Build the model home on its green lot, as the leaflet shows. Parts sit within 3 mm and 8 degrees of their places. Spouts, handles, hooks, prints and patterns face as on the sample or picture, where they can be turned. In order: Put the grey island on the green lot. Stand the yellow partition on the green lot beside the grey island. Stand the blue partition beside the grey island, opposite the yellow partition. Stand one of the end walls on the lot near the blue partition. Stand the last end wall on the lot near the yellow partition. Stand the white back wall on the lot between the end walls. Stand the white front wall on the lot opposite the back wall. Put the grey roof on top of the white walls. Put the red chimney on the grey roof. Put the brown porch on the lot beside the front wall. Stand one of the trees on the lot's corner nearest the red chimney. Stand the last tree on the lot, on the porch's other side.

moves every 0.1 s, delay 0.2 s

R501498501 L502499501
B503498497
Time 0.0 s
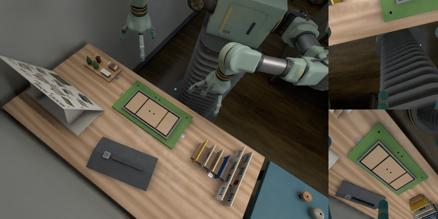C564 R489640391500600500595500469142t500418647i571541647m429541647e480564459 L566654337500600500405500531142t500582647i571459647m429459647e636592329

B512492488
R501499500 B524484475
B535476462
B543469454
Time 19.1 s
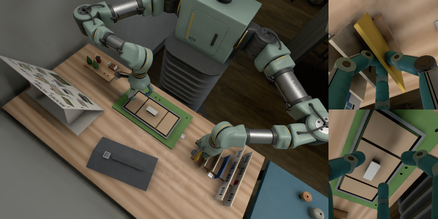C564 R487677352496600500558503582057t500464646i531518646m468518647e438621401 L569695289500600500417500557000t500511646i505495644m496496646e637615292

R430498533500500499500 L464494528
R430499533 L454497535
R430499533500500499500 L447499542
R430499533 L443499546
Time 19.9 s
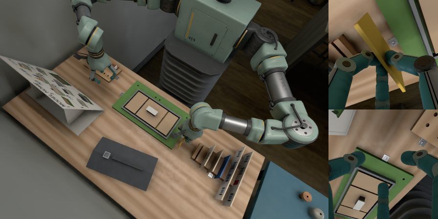C564 R444675371499600500557501582057t500464646i531518646m468518647e429616440 L547691306500600500418500557000t500511646i505495644m496496646e612615288

R460498519 L454501549
R472498514 L462502544
R485498508500500500500 L474502535
L484501525
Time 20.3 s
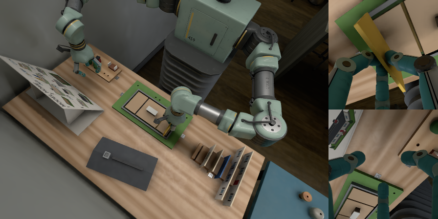C564 R427676380500600500557500582057t500464646i531518646m468518647e430615450 L530691321500600500417500556000t500511646i505495644m496496646e591617290

R499498501 L493500515
hold
hold
hold
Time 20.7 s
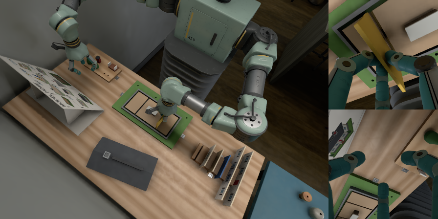C564 R422676382501600500557500582057t500464646i531518646m468518647e430615452 L522692330500600500417500556000t500511646i505495644m496496646e581619293

hold
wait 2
R503498499 L502499500
L503499499
hold
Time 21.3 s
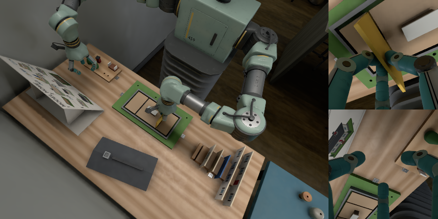C564 R422676381500600500557500582057t500464646i531518646m468518647e430615452 L522692331500600500417500556000t500511646i505495644m496496646e580619293

hold
hold
hold
L500501501
L500503502
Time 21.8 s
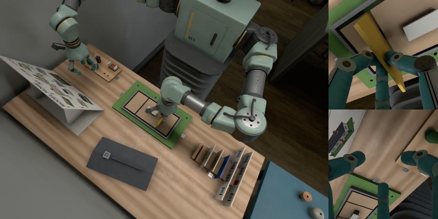C564 R423676381500600500557500582057t500464646i531518646m468518647e430615452 L523692331500600500417500557000t500511646i505495644m496496646e580619293

L500505502
L501506501
L501506501
L501506500
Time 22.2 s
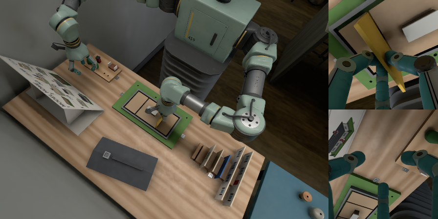C564 R423676381500600500557500582057t500464646i531518646m468518647e430615452 L522694331500600500417500556000t500511646i505495644m496496646e580620293

L501507501
L501508500
L501509501
L502509500
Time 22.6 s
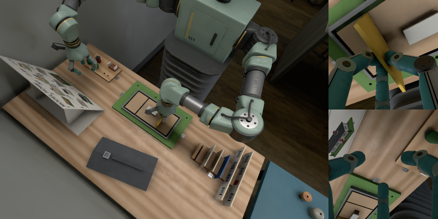C564 R423676381500600500557500582057t500464646i531518646m468518647e430615452 L522696331500600500417500556000t500511646i505495644m496496646e580622293

L502509500
L502509500
L501508500
L501507500
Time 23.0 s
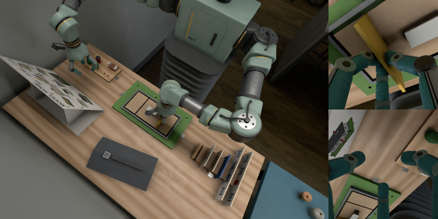C564 R423676381500600500557500582057t500464646i531518646m468518647e430615452 L522699331500600500418500557000t500510646i505495644m496496646e580623294

hold
hold
hold
L501504500t500477485i474517477m527517475
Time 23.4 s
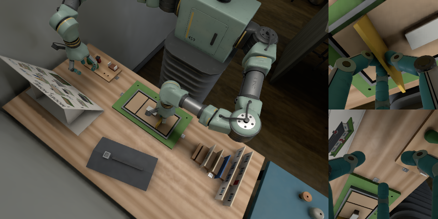C564 R423675381500600500557500582057t500464646i531518646m468518647e430615451 L522700331500600500417500556000t500510645i505495644m496495646e580624294

L501503500t500492496i490506494m510507493
L501501500t500501500i501500500m499500500
L502499500t500502500i502499500m499499500
L502495501t500503500i503499500m498499500
L502489501t500503499i503499499m498499499
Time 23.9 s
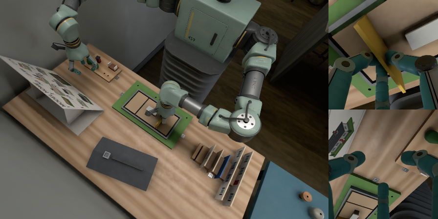C564 R423676381500600500557500582057t500464646i531518646m468518647e430615451 L522700331500600500417500556004t500512646i506494645m494494647e580625294

L502480501t500506500i505498501m493497500
L502473500i506498502m492497500
L506472496t500502501m493498501
L512475492i504499501
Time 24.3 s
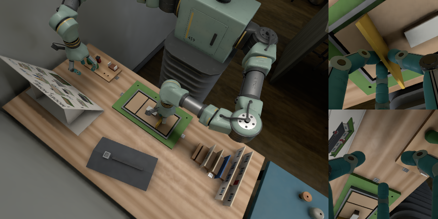C564 R423676381500600500557500582057t500464646i531518646m468518647e430615452 L522697331500600500417500556012t500517645i510492645m490492646e580623294

L522483483
L532490475
L543495466
L551497460
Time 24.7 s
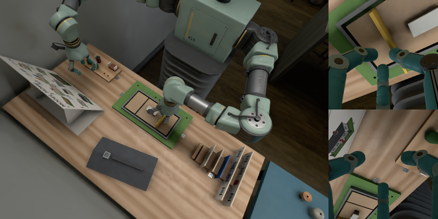C564 R422676381500600500557500582057t500464646i531518646m468518647e430615452 L526690328500600500418500557019t500518646i515491646m485491647e583618292

L555498456
L558499455
L558499455
L558499454
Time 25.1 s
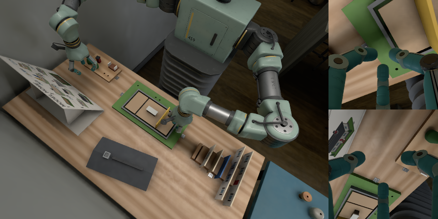C564 R423675381500600500557500582057t500464646i531518646m468518647e430615452 L540689316500600500417500557019t500518646i515491646m485491647e601615288

L558499454
L558499454
L558499454
L558499454
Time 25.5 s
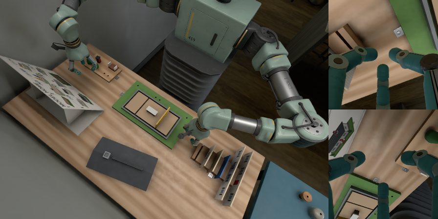C564 R423676381500600500557500582057t500464646i531518646m468518647e430615452 L558689302500600500417500556019t500518646i515491646m485491647e622613289

L558499454
L558499454
L556499456
L553501459
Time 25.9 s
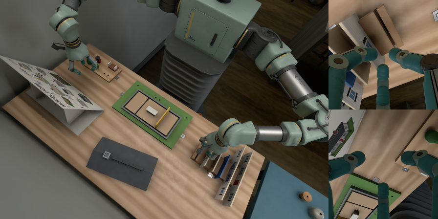C564 R423675381500600500557500582057t500464646i531518646m468518647e430615452 L575689288500600500417500556019t500518646i515491646m485491647e641612293

L545504465
L536506471499501500500
L524506481
L515505489
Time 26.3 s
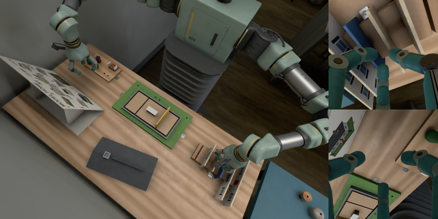C564 R423675381500600500557500582057t500464646i531518646m468518647e430615452 L591690275500600500417499556019t500518646i515491646m485491647e654612299

R501499501
hold
hold
hold
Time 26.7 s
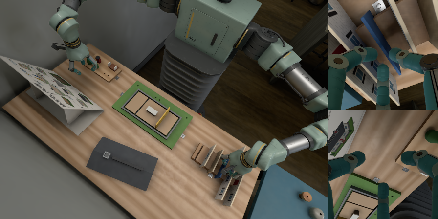C564 R423675381500600500557500582057t500464646i531518646m468518647e430615451 L595692271500600500418500557019t500518646i515491646m485491647e657613300

hold
hold
L500499501
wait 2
L500502502500499500500
L501507502
L501514502
L501520501t500497500i497502500m504503500
L501520501t500496500
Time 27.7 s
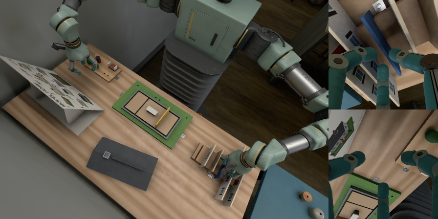C564 R423675381500600500557500582057t500464646i531518646m468518647e430615452 L595693272500600500418500557019t500518646i515491646m485491647e657614300

L501517501t500496500i496502500m505503499
L501511501t500496500i496502500m505503499
Lt500496500i496502500m505503500
L500502500t500501500i496502500m499500500
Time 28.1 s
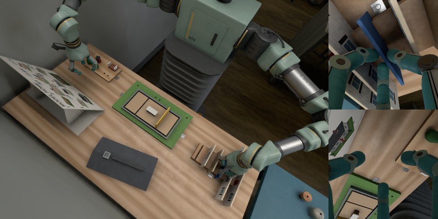C564 R423676381500600500557500582057t500464646i531518646m468518647e430615452 L596699272500600500418500557012t500514646i513493646m488493647e656616300

L500501500t500501500i496503500m498500500
Li496503500
Li496503500
Lt500499499i499502499m501501499
